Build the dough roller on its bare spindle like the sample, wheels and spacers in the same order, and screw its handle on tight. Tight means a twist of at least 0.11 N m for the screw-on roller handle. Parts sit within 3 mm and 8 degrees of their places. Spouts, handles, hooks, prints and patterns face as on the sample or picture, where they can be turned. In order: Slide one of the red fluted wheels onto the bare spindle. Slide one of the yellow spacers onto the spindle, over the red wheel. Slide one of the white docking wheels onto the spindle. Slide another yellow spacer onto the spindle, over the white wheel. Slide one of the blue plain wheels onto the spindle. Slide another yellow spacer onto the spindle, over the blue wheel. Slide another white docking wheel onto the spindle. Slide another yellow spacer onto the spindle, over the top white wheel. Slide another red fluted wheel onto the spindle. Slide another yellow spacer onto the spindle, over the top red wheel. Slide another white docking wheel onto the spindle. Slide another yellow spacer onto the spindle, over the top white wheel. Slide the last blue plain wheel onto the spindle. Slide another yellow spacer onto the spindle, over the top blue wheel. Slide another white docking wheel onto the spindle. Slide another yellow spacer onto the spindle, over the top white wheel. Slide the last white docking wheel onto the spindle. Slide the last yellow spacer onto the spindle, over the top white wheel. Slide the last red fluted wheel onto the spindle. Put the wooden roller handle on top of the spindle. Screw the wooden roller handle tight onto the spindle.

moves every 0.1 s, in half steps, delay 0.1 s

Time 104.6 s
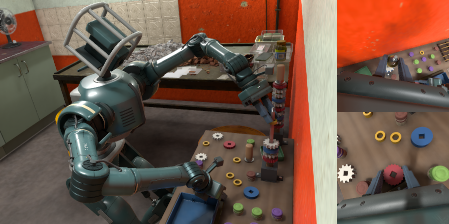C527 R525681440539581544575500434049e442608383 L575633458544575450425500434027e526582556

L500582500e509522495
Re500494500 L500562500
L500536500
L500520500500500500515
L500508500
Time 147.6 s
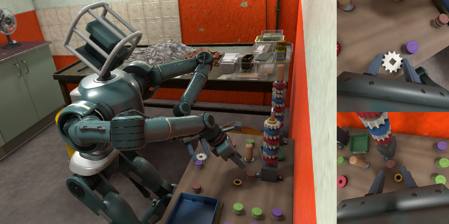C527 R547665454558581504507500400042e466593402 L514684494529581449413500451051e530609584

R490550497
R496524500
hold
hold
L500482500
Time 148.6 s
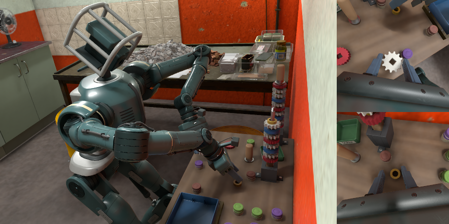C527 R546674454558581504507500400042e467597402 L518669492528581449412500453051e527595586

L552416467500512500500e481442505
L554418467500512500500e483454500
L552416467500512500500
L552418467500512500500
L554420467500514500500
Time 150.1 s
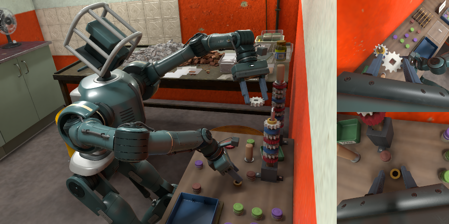C527 R546674454558581504507500400042e467597402 L567609463508581442401499485051e526584555

L545500476
R500500500 L525502488
hold
hold
hold
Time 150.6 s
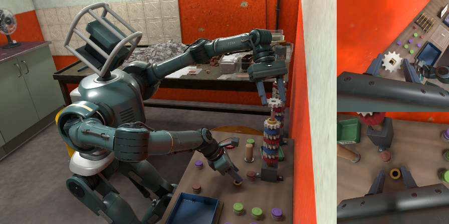C527 R546674454558581504507500400042e467597402 L575609458509581442401500485051e525585547

R502522499 L498504501
R504542499 L497512497
R504538499 L499520498
R502520499500500500483 L500524500
R500508500 L500528500e504504509
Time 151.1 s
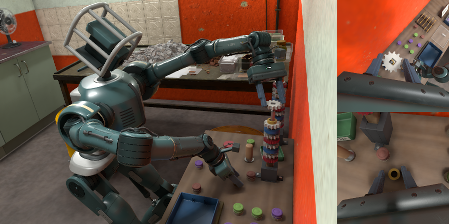C527 R546681454558581505507500400042e469602402 L575612458509581442401500485051e526587549

L500532500
R499500498 L500538500
L501544502
L500532500
R500500500500500500496 L500518500500498500513
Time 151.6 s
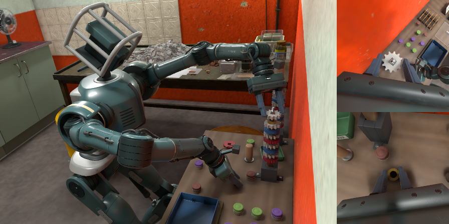C527 R546681454558581505507500400028e469602402 L574622458509581442401500485051e528590552

hold
hold
hold
hold
hold
R500480500 L497496520
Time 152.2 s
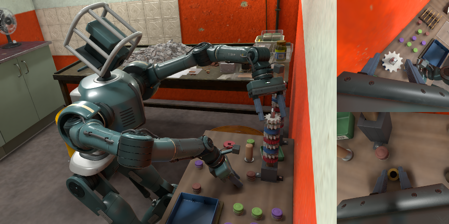C527 R546681454558581505507500400028e469602402 L575623458509581442401500484064e528590552

R502458499e495468504 L493496543
R505434502e488450502 L487502567500496500500
R508416503 L480516581500490500500
R511404502 L473536581500482500500
R516396502 L468554574501476502500
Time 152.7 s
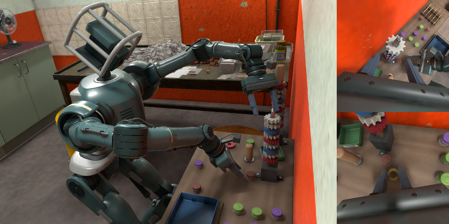C527 R547665454558581505507500400028e465590402 L571625474513581442402501479064e528589574

R520392503e485450510 L467568564501472502500
R520394503500498500500e486454514 L467574560500470500500
R519394504 L465576559501466502500
R519392505500496500500 L465576559501466502500
R521392505 L466576558500466500500
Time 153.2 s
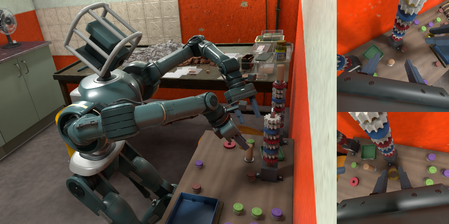C527 R552635455558581505509500400028e462579405 L562644491528581448412500452064e523590592

R525394503499498498500 L467578560500466500500
R534400506499496498500 L466576558501468502500e491520533
R548410507 L468576557501470502500e494526528
R566434511500498500500 L471574554500472500500e497534525
R577462516499498498500 L475570546500478500500
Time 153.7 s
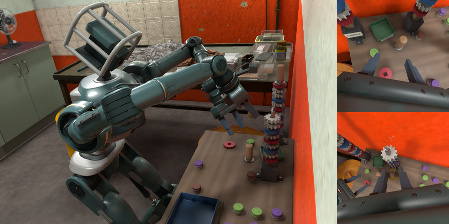C527 R561608456558581507512500401028e467574416 L552665507542581459430500428064e520597601

R569486512 L484556530500486500500
R550500507 L491540516
R526502501 L496520506
hold
R500500500 L500500500
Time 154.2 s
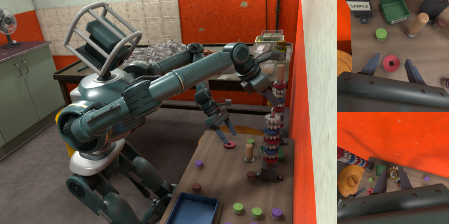C527 R575606459558581508513500401028e475577425 L548676513546581463437500423064e521603603

hold
R500502500 L500504500
R501506502 L498524501
R503510503 L496542500
R504516505 L497536499e506528498
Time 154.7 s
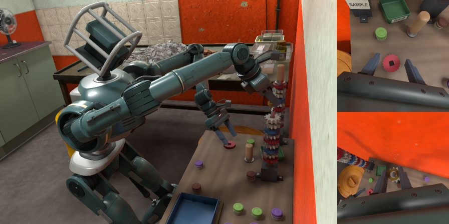C527 R575607459558581507512500401028e475577425 L548680513545581463436500423064e521605602

R501520502 L500520500500500500480e502522499
R498524501 Le500510500
R499526498
R500532500
R500534500
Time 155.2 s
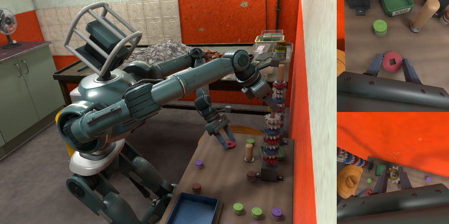C527 R575613460558581507513500401028e476580423 L548684513545581463436500423049e522608602

R500526500
R499514498500500500515 L500500500500500500494
hold
hold
hold
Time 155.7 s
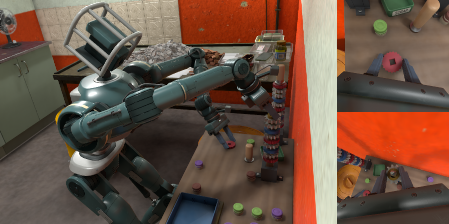C527 R575618459558581507513500401041e476581422 L548684513545581463436500423049e522608602

hold
hold
R480498499 L500482500
R457496495 L499460498
R436496490501500502500e456474457 L504434488
R425502488 L512418476
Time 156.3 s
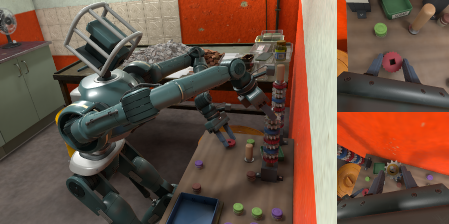C527 R567617458558581507513500401043e470577416 L548676512545581463437500423049e521604603

R417514485501502502500 L518410463
R416526481500506500500 L523408453e508448465
R417536480500506500500 L523408448e508446459
R417542480501506502500 L525406448500502500500e505450457
R419546480501508502500 L527408447500504500500e505456457
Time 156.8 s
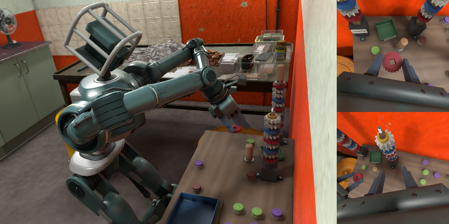C527 R546623454559581505509500400043e454575402 L554653501545581463436500423049e522591594

R422546481501506502500 L527408447500506500500e504462455
R430546484 L527408447500506500500e502462454
R439546485499502503500 L527408447500506500500
R457540489 L527408447499506498500
R474532495 L528410444499506498500
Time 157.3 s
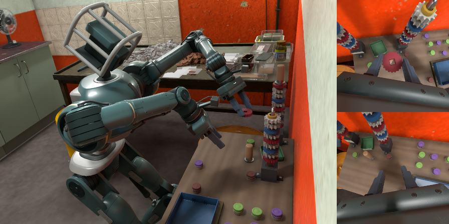C527 R527635449559581503505500400043e443578394 L562627486543581460432500426049e523581580

R489520500 L531420437500506500500
L536430426500506500500
L540452420
L541476422497504499500
L534492438
